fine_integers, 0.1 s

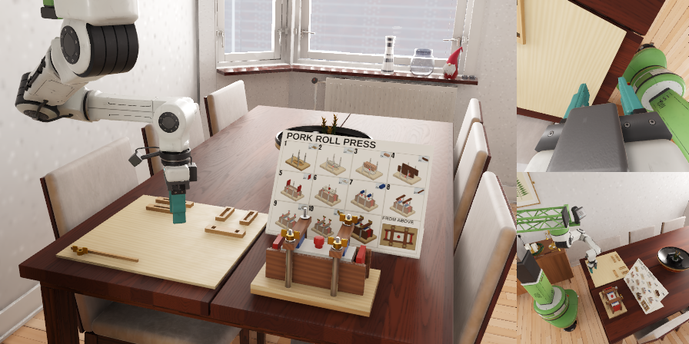R 530 16 167, 0 -1 -100, -65 -76 0, 56. Base. Camera -343 -820 694, 77 54 -33, 58 -82 2
53043,1560,16658,29460,-10814,100,5610,0,0,0

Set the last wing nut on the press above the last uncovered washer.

51479,6965,15946,30412,-7817,117,5610,2,2,-2
